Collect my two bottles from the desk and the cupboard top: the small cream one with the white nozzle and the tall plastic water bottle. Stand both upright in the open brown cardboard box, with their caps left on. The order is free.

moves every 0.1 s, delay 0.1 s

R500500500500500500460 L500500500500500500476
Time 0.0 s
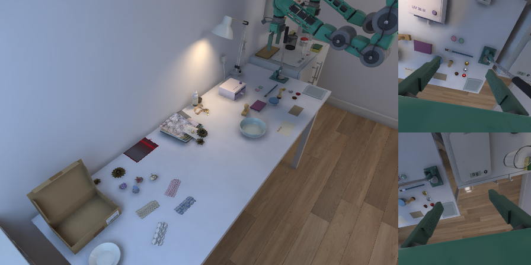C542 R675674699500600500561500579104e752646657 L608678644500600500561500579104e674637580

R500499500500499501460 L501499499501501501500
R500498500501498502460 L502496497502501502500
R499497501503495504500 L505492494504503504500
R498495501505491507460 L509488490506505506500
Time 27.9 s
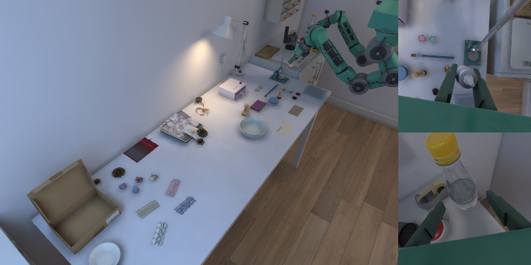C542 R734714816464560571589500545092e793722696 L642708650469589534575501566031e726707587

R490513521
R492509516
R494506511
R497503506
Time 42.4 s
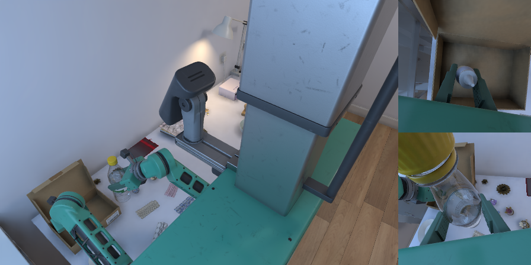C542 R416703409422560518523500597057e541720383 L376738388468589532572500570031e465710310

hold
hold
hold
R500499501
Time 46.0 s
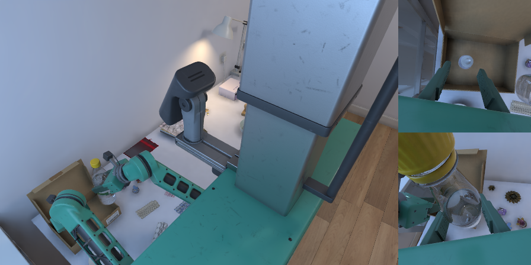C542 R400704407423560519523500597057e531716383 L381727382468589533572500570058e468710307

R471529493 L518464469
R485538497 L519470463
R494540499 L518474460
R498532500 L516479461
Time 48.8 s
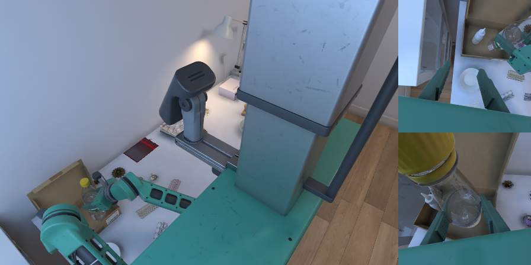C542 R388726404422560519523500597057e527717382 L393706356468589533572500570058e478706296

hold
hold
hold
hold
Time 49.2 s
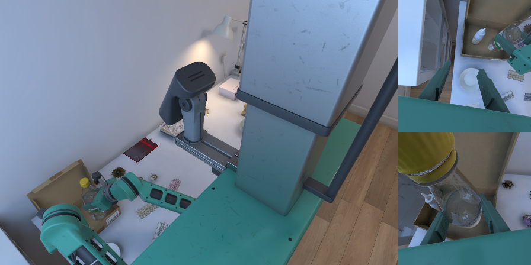C542 R388726404422560519523500597057e527717382 L393706356468589533572500570058e478706296

hold
R500500500500500500533
hold
hold
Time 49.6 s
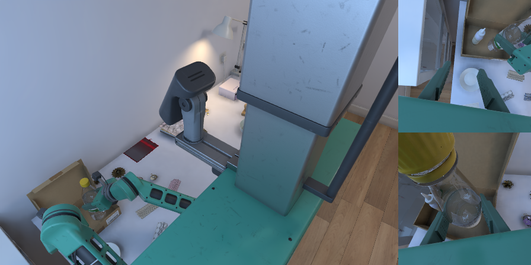C542 R388726404422560518523500597057e527717382 L393706356468589533572500570058e478706296

hold
hold
hold
hold
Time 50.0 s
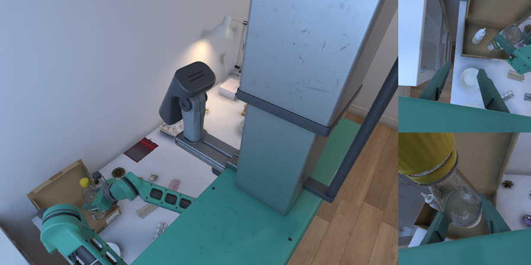C542 R388726404422560519523500597060e527717382 L393706356468589533572500570058e478706296

hold
hold
hold
hold
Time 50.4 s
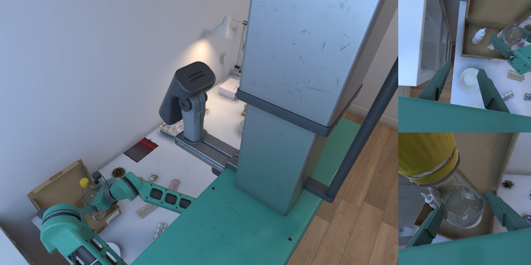C542 R388726404422560519523500597090e527717382 L393706356468589533572500570058e478706296

hold
R503498500
R508495499
R519490496
R531484493
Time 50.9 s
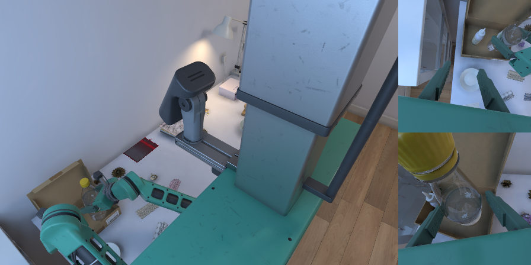C542 R390725404422560519523500597090e528718382 L393706356468589533572500570058e478706296

R541479490
R547475489
R549473489
R550472489
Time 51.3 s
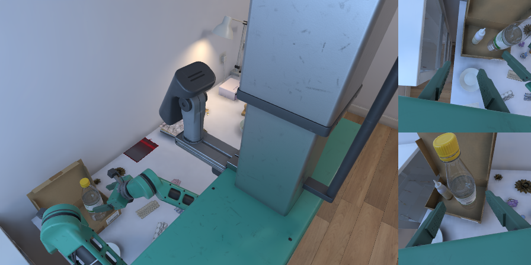C542 R407716400422560518523500597090e538722381 L393706356468589533572500570058e478706296

R548473490
R545474490
R536478492
R525485494
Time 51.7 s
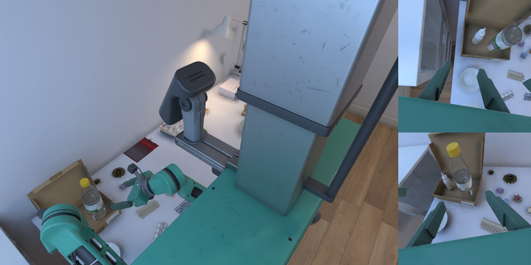C542 R426706395422560518523500597090e550723379 L393706356468589533572500570058e478706296

R514491497
hold
hold
hold
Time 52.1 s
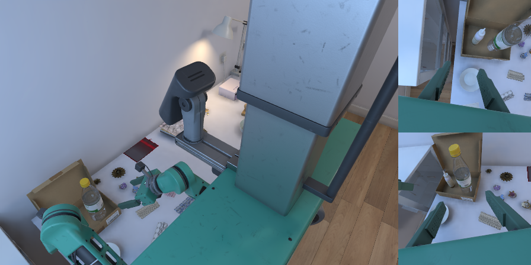C542 R431703394422560518523500597090e554723379 L393706356468589533572500570058e478706296

hold
hold
hold
hold
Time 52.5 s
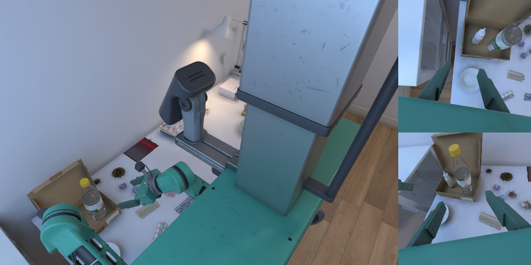C542 R431702394422560518523500597090e554723379 L393706356468589533572500570058e478706296

hold
hold
hold
hold
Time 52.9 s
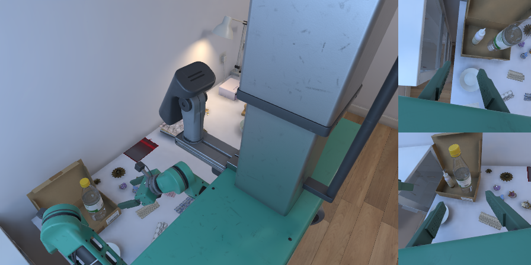C542 R431702394422560518523500597090e554723379 L393706356468589533572500570058e478706296

done
